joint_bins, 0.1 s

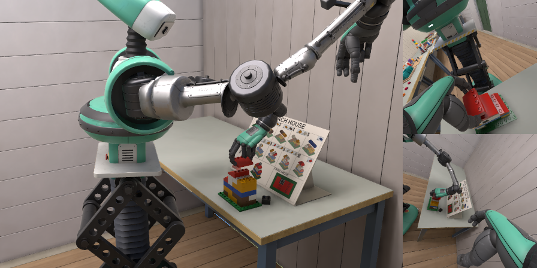R joints 99 43 -47 56 101 -111 -50, 525 -309 1285, 0 1 -100, 27 96 1, 77, tips 15 1 124, 24 93 125, 6 92 125, -10 40 66, -22 39 59. L joints 74 24 -83 81 107 -105 -99, 379 72 931, -6 18 -98, 96 30 -1, 58, tips 15 -11 124, 24 -84 125, 6 -84 125, -10 -43 56, -22 -42 51. Torso joints 316. Base. Camera -20 -1161 1426, 19 94 -30, 98 -20 -1

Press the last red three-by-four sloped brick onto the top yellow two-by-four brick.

128 128 128 128 128 128 128 204 128 128 128 128 128 128 128 128 128 128 128 128 128 128 128 128 126 126 125 128 130 127 113 128 128 128 128 128 128 128 128 128 128 128 128 128 128 128 128 128 128 128
